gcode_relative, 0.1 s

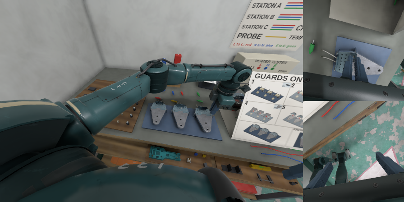R 346 -319 110, 0 0 -100, 0 -100 0, 110. L 545 -61 70, 1 0 -100, -94 -33 -1, 8. Base. Head 29 43. Camera 102 41 450, 64 36 -68, 49 -87 0

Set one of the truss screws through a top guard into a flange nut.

T2 G91 G1 X-0.7 Y0.3 Z0.0 A0.0 B0.0 C0.0 S0.0
